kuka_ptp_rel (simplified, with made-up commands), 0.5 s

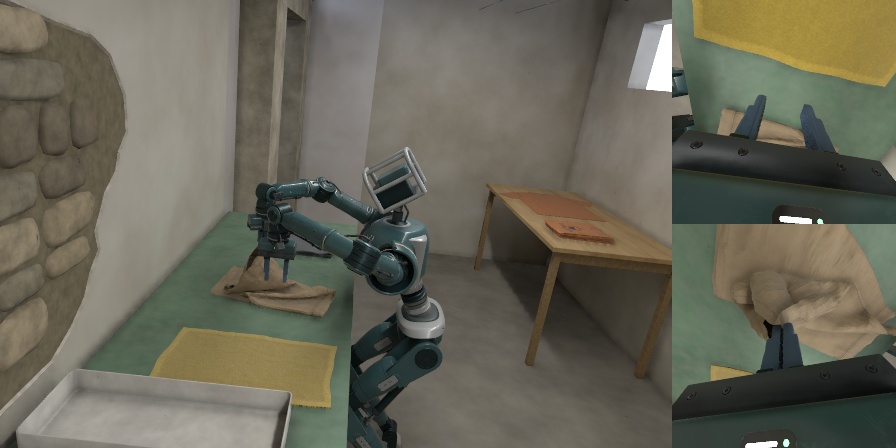R joints 118 -3 -105 55 -60 93 -65, 515 44 194, 3 0 -100, -86 -50 -3, 2. L joints 145 59 -127 100 -63 98 125, 415 331 211, 0 0 -100, 100 0 0, 46. Torso joints 259. Base. Camera 215 1732 866, 2 -95 -31, -99 -5 10

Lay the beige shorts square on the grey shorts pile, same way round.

R: PTP_REL {A1 -0.90, A2 5.22, A3 0.16, A4 0.85, A5 -2.74, A6 0.72, A7 -12.88}
R: GRIP(0.8)
